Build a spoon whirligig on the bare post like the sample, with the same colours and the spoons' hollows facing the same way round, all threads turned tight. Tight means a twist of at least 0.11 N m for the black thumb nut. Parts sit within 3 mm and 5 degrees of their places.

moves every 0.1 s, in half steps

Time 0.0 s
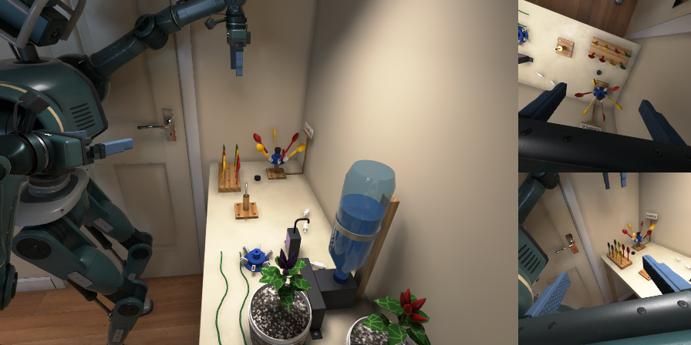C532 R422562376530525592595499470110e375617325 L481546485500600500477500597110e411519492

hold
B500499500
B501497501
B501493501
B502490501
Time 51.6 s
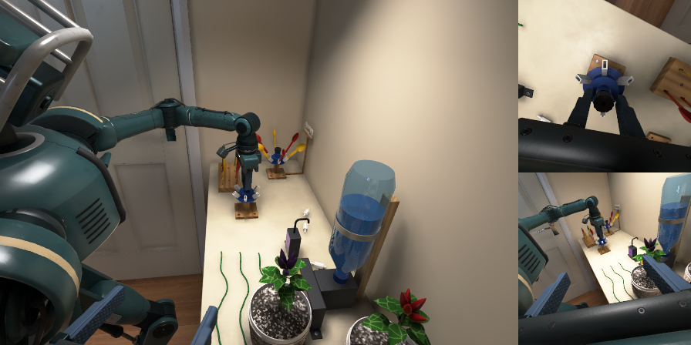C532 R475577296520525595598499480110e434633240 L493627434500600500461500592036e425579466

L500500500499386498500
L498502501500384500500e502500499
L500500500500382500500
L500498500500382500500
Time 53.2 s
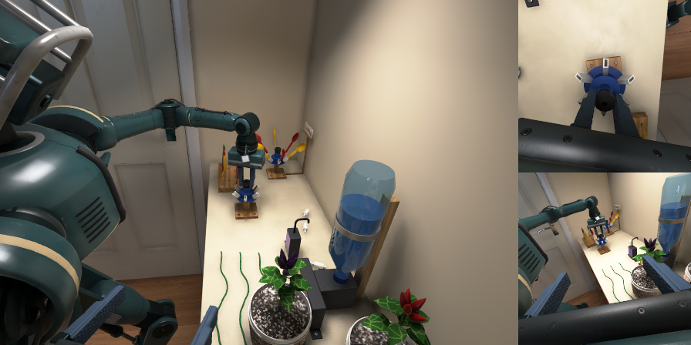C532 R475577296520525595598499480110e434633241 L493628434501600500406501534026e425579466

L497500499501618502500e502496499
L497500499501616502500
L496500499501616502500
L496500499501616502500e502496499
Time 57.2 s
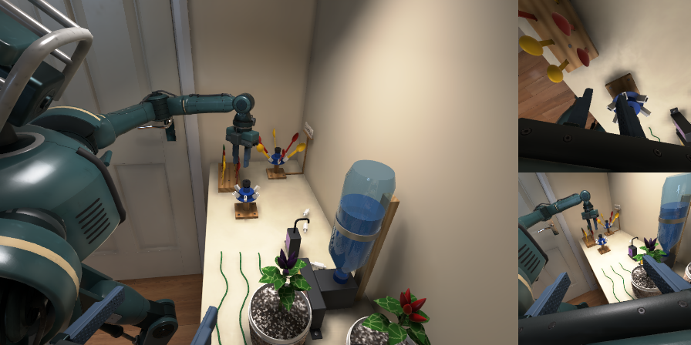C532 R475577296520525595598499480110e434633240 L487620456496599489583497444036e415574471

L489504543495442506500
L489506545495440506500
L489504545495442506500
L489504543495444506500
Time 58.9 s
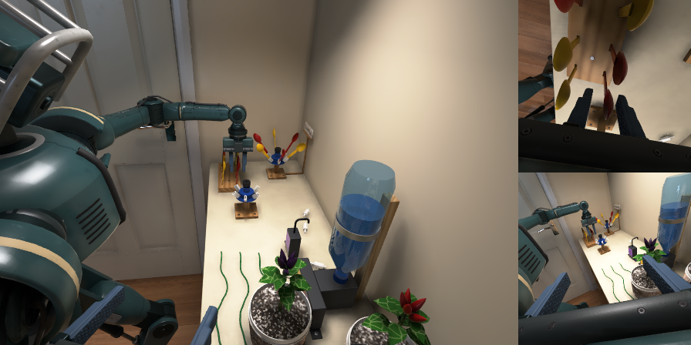C532 R475577296520525595598499480110e434633240 L483635469501598482599502513036e408579473

L499506498
hold
hold
L500500500500500500472
hold
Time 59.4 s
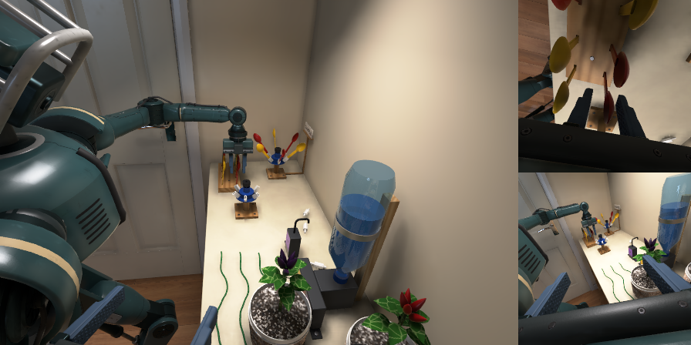C532 R475577296520525595598499480110e434633240 L483636468501598482599502513035e408580473

hold
hold
hold
L500500500500500500497
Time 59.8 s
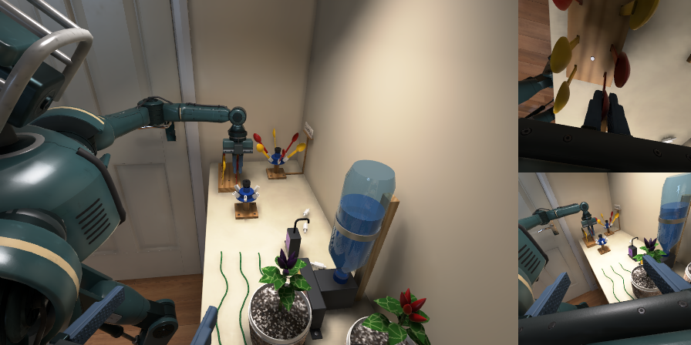C532 R475577296520525595598499480110e434633240 L483636468500598482599502513010e408580473

L503486501
L503462501
L504442492502500499500
L505434477506502498500
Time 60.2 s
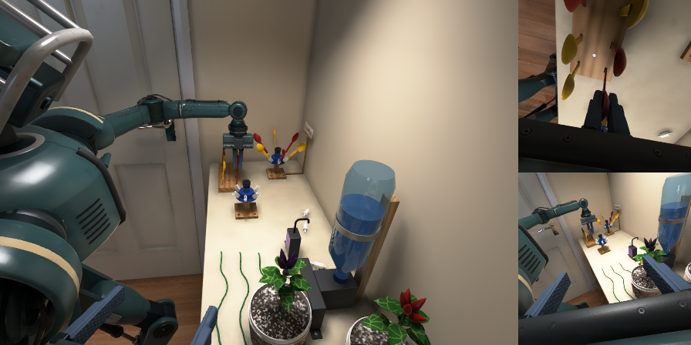C532 R475577296520525595598499480110e434633240 L483629468500598482599502513009e408578473

L507438456513504500500
L510446432521504500500
L513454416525506500500e534472489
Re498500501 L513456414526506502500e543468484
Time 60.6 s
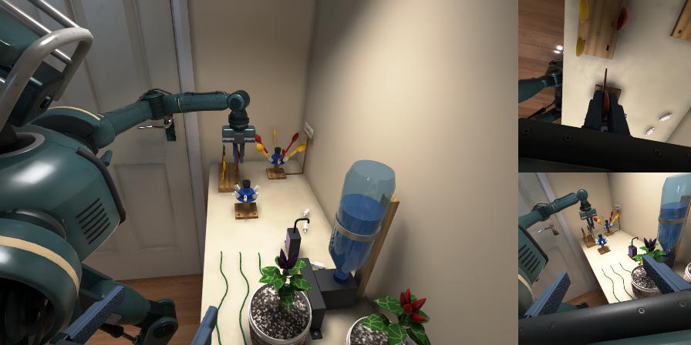C532 R475577296520525595598499480110e434633241 L485616454500600497599500510009e412572471

L513456414525506500500
L512454412525506500500
L514452412525508500500e565452460
L514458412526508502500e564430450
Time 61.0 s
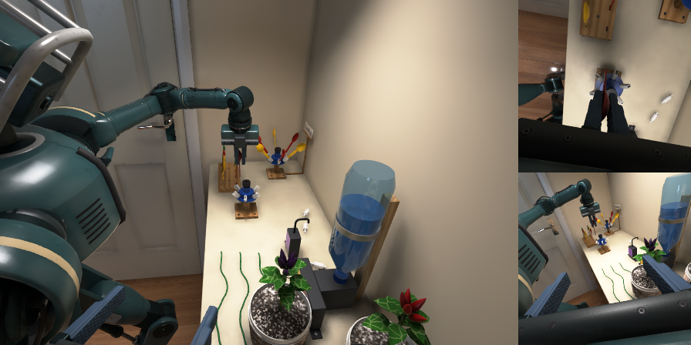C532 R475577296520525595598499480110e434633240 L488606435500599516600499505009e425564465

L513470410526506502500e562418438
L515490409528506502500e565428427
L515518414528508502500e565446421
L514544418527508500500e567476420
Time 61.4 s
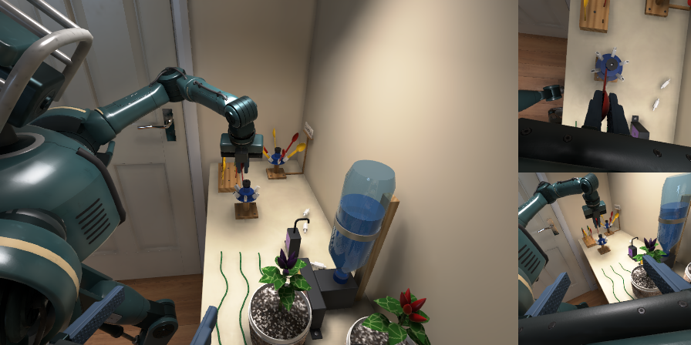C532 R475577296520525595598499480110e434633240 L491604415500593537600500500009e439549450

L510556440523506499500e557506436
L507556470513504500500e536518461
L504542492506502500500
L502518499
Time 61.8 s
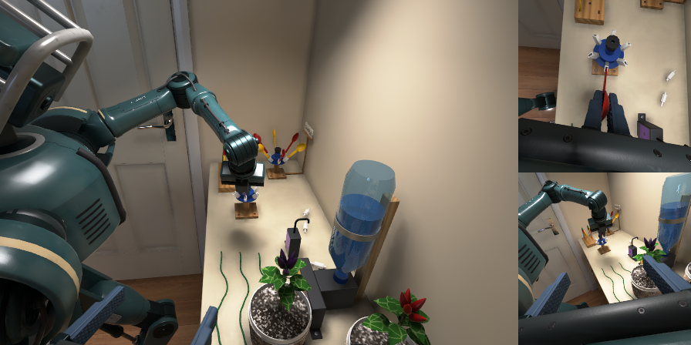C532 R475577296520525595598499480110e434633240 L493615407502587548600500496009e448551440

hold
hold
hold
L500508506503498501500
L501516510503498503500
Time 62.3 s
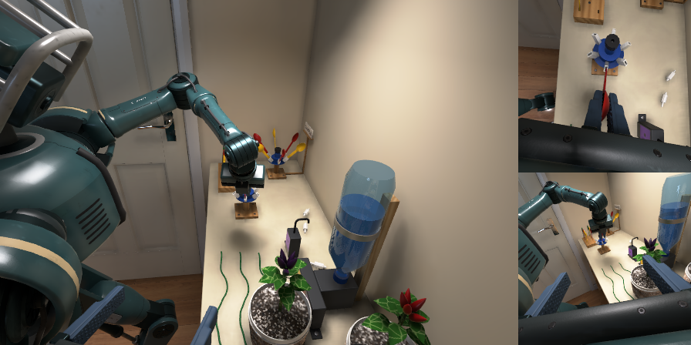C532 R475577296520525595598499480110e434633240 L493616407501587549600500497009e448552439

L502520514
L501522516
L500522519
L500520519
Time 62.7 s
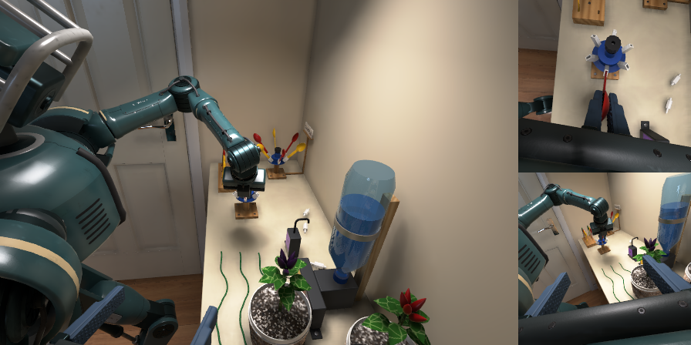C532 R475577296520525595598499480110e434633240 L493621411500587550600501497009e448554441

L501512510
hold
L500500500
hold
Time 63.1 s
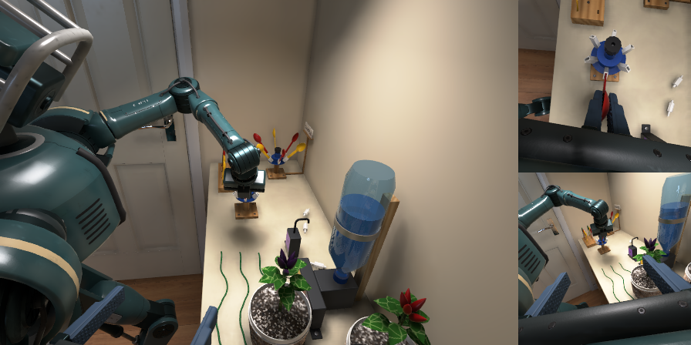C532 R475577296520525595598499480110e434633240 L493623412500587550600501497009e448555442

L500500500500500500521
L500500500
hold
hold
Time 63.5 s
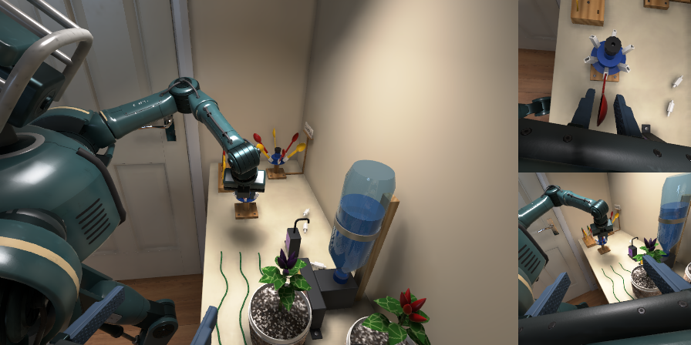C532 R475577296520525595598499480110e434633240 L493623412500587550600501497030e448555442

L499496498
L500474485
L500448473500500500506
L498422475494498500500e491456490
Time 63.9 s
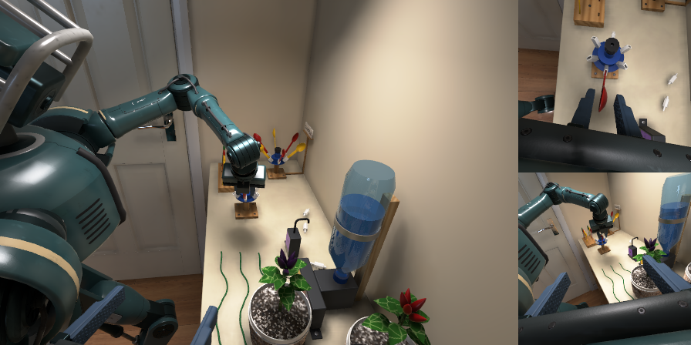C532 R475577296520525595598499480110e434633240 L493615409500587549600501497034e448553440

L492414494485496500500e469440508
L480448536477494501500e446464549
L471494574471492501500e428502584
L467520594470492499500e418528593
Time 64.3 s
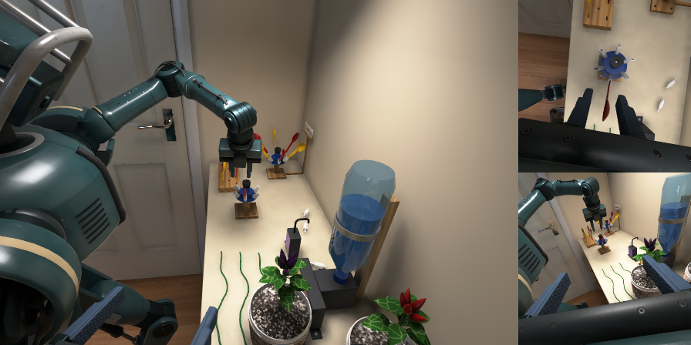C532 R475577296520525595598499480110e434633240 L489606416498594535600501501036e437546450

L465528595473494500500e413536584
L464528593473494500500e412540574
L466528591473492500500
L464528593473492500500
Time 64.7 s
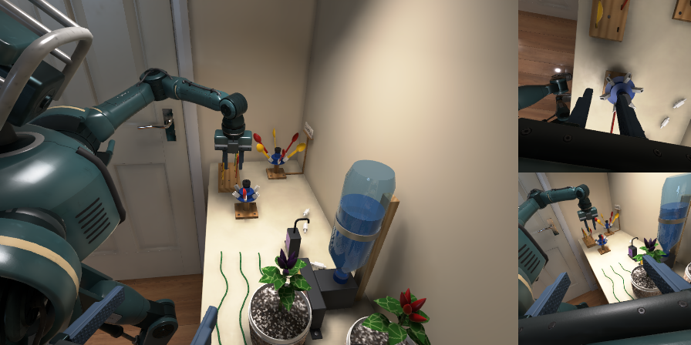C532 R475577296520525595598499480110e434633240 L482612437497599514600502506036e418554466

L464528593473494500500
L468524592473494500500
L466526592473492500500
L468530586475492500500
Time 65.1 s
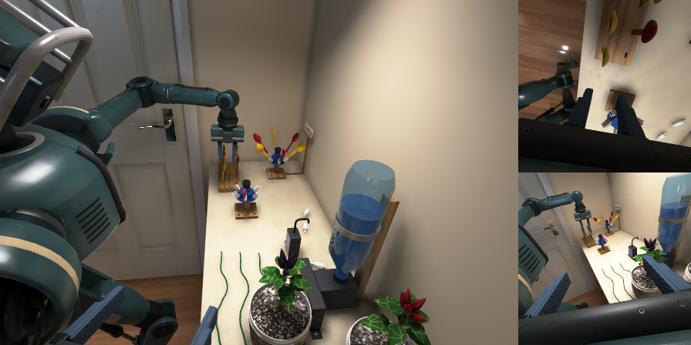C532 R475577296520525595598499480110e434633240 L474618457497600492599504511036e402563474

L472536576477494499500
L481550546485496500500
L491564511
L496562495500500500500
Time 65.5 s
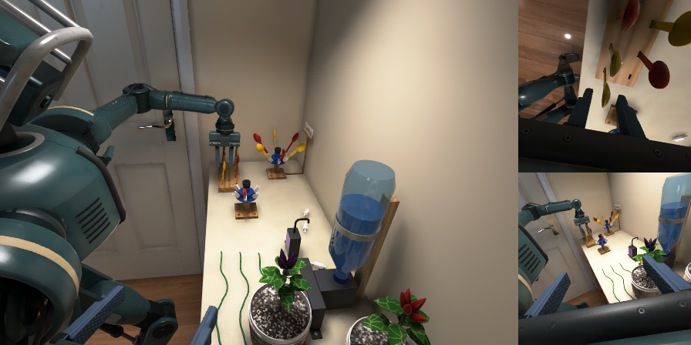C532 R475577296520525595598499480110e434633240 L470631467497598481599506513036e396569475

L497550490
L498528494
L499510498
hold
hold
